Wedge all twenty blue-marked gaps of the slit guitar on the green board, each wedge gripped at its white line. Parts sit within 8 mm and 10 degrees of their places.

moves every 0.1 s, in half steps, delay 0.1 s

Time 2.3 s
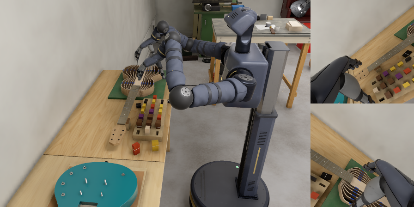C532 R480650632500600500401500514096t515488623i521606624m504606625r487607622l472604602e551646678 L489639542500600500599500486096t515512623i521394624m504394625r487393622l472396602e518627466

hold
R500496500 L500496500
R500486500e500486500 L500486500e500486500
R500472500e500472500 L500472500e500472500
R502458500e500460500 L502460500e500460500
R502450500e498454498 L502450500e500454502
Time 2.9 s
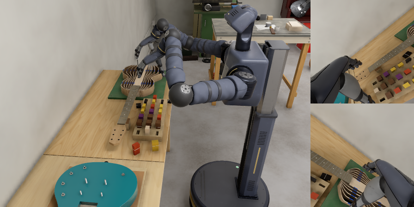C532 R480647632500600500401500514096t515488623i521606624m504606625r487607622l472604602e551643678 L489636542500600500599500486096t515512623i521394624m504394625r487393622l472396602e518624466

R500450500e498454498 L500448500e500454502
R500460500e500460500 L500458500e500462500
R500466500e500464500 L500466500e500466500
R500466500e500466500 L500468500e500468500
R500466500e500468500 L500466500e500466500
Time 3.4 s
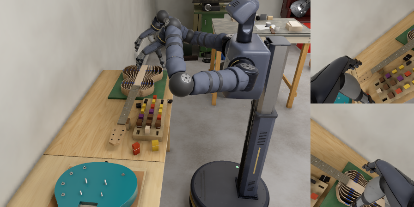C532 R480634632500600500401500514096t515488623i521606624m504606625r487607622l472604602e550631677 L489623542500600500599500486096t515512623i521394624m504394625r487393622l472396602e518613467

R500466500e500466500 L502466500e500466500
R502466500e500466500 L502466500e500466500
R502466500e500466500 L500468500e500468500
R500468500e500468500 L500468500e500468500
R500470500e500470500 L500470500e500468498
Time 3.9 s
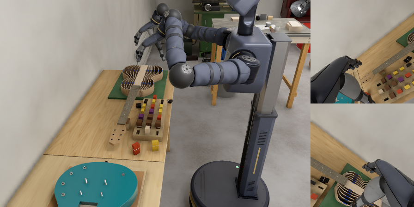C532 R480625632500600500401500514096t515488623i521606624m504606625r487607622l472604602e550622677 L489614542500600500599500486096t515512623i521394624m504394625r487393622l472396602e518604467

R500464500e500464500 L500462500e500462500
R500462500e500462500 L500462500e500462500
R500464500e500464500 L502464500e500466500
R500474500e502470502 L502476500e500472498
R500486500e504482502 L500488500e500482498
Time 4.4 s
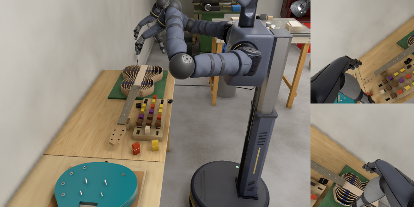C532 R480616632500600500401500514096t515488623i521606624m504606625r487607622l472604602e550613677 L490605542500600500599500486096t515512623i521394624m504394625r487393622l472396602e518594467

Le502490496
hold
hold
L500496500
L502496498
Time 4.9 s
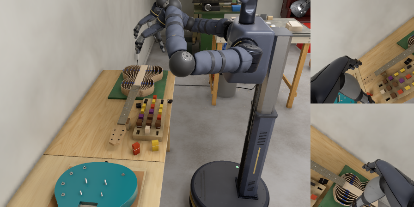C532 R480615632500600500401500514096t515488623i521606624m504606625r487607622l472604602e551611678 L489605542500600500599500486096t515512623i521394624m504394625r487393622l472396602e519592466

L506498477e515494474
L511500451e538480443
L516500424e558480421
L520498407e565500414
L523498403e568514420
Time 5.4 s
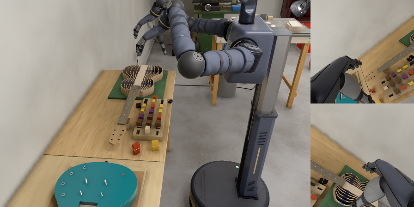C532 R480615632500600500401500514096t515488623i521606624m504606625r487607622l472604602e551611678 L492605531500600500599500486096t515512623i521394624m504394625r487393622l472396602e526589456

L522500405
L520500405
L520500405
L521498403
L521498403
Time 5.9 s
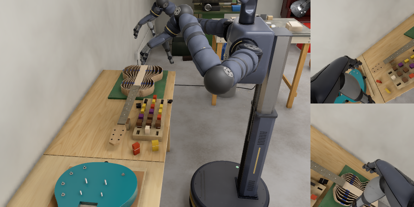C532 R480615632500600500401500514096t515488623i521606624m504606625r487607622l472604602e551611678 L497605507500600500599500486096t515512623i521394624m504394625r487393622l472396602e546594436

L521500403
L520500407
L517500418
L513498434
L508498461
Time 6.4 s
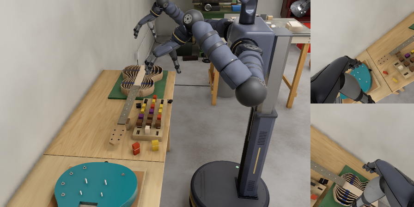C532 R480615632500600500401500514096t515488623i521606624m504606625r487607622l472604602e551611677 L503604481500600500599500486096t515512623i521394624m504394625r487393622l472396602e569599425

L502500486
L500500500
hold
hold
hold
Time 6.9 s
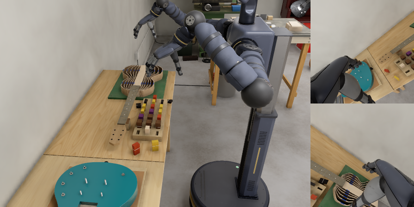C532 R480615632500600500401500514096t515488623i521606624m504606625r487607622l472604602e551611677 L504604478500600500599500486096t515512623i521394624m504394625r487393622l472396602e573600424

B500500501
B500500504
B500500510
B500500516
B500500522
L502500496 B500500527
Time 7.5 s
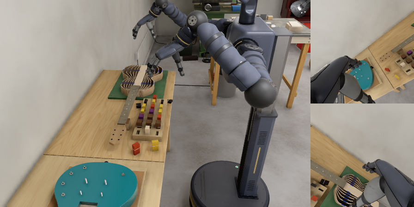C532 R478615630500600500401500512096t515488623i521606624m504606625r487607622l472604602e548611676 L505604476500600500599500488096t515512623i521394624m504394625r487393622l472396602e577600423

R500500496 B500500533
B500500538
B500500543
B500500548
L502500500 B500500553
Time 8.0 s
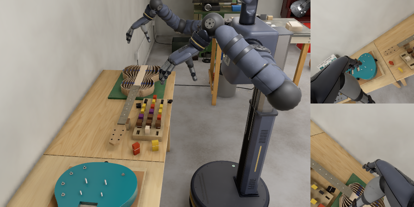C532 R470615610500600500400500498096t515488623i521606624m504606625r487607622l472604602e533611666 L517604461500600500600500501096t515512623i521394624m504394625r487393622l472396602e594600419

B500500558
B500500562
B500500566
B500500569
L502500500 B500500573
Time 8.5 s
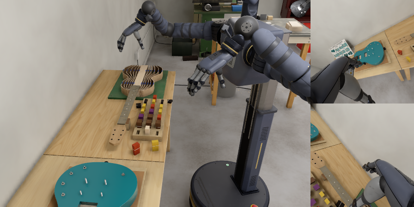C532 R462615577500600500403500477096t515488623i521606624m504606625r487607622l472604602e512611645 L541604442500600500597500523096t515512623i521394624m504394625r487393622l472396602e625600418

R502500498 B500500576
B500500579
B500500581
B500500583
B500500585
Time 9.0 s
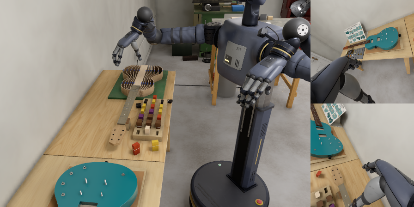C532 R463615533500600500413500450096t515488623i521606624m504606625r487607622l472604602e491611612 L577604426500600500587500550096t515512623i521394624m504394625r487393622l472396602e665600427

B500500586
L502498500 B500500587
B500500588
B500500588
B500500588
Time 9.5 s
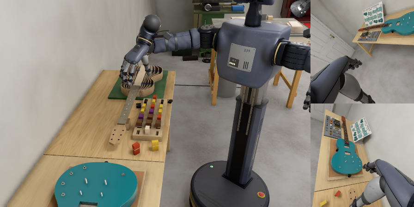C532 R479615486500600500433500425096t515488623i521606624m504606625r487607622l472604602e481611570 L621604420500600500567500575096t515512623i521394624m504394625r487393622l472396602e704600449

L500500502 B500500587
B500500586
B500500584
B500500582
B500500580
